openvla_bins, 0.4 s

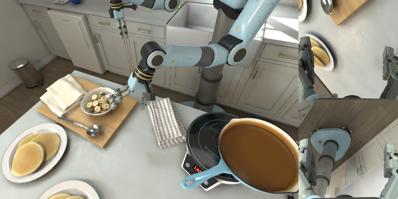R -159 -393 1010, 7 65 76, -31 -70 64, 104. L -84 30 657, -42 74 52, 84 11 52, 104. Camera 680, -7 -65 -75

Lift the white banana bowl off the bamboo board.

128 128 128 128 128 128 255 106 98 158 108 161 147 255
